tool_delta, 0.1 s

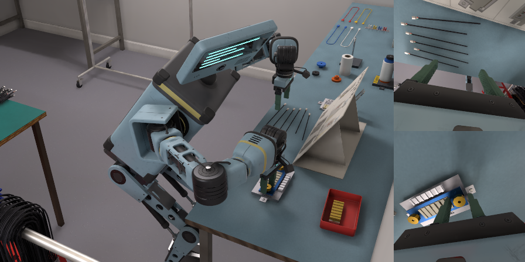R 226 1051 1206, -1 100 0, -65 -1 -76, 40. L 334 957 1629, 1 100 -1, -47 0 -88, 97. Base. Camera 1091, -1 56 83, 100 2 0

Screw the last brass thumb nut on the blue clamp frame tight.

R500500500500500445500 L500500500 B500500500
